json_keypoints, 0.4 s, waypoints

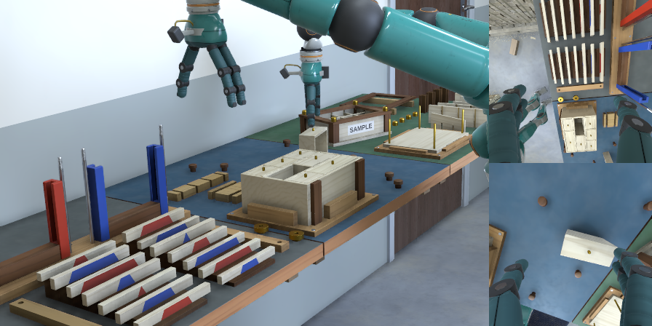R 631 -323 135, 0 1 -100, 25 -97 -1, 126, tips 0 -74 145, 12 72 146, -12 72 147. L 621 364 328, 0 0 -100, 91 -41 0, 126, tips 0 75 145, 12 -74 147, -12 -74 147. Base. Camera 24 1688 598, 36 -89 -27, -93 -36 -5
{"right": {"points": [630.3, -324.3, 255.1, 612.0, -251.9, 136.1, 649.0, -393.2, 134.2], "thumb": [0.0, -73.6, 145.3], "index": [11.5, 72.4, 146.4], "middle": [-11.5, 72.4, 146.9]}, "left": {"points": [620.6, 363.3, 447.8, 687.2, 333.9, 327.6, 553.8, 393.6, 327.9], "thumb": [0.0, 75.1, 145.4], "index": [11.5, -74.0, 146.6], "middle": [-11.5, -74.0, 146.6]}, "base": [0.0, 0.0, 0.000]}

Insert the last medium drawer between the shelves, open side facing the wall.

{"right": {"points": [641.7, -357.8, 245.4, 645.0, -283.8, 126.0, 638.7, -429.8, 124.9], "thumb": [0.0, -74.0, 145.4], "index": [11.5, 72.3, 146.5], "middle": [-11.5, 72.3, 146.9]}, "left": {"points": [620.8, 362.9, 448.1, 687.3, 333.4, 327.9, 554.0, 393.1, 328.3]}, "base": [0.1, 0.0, 0.000]}
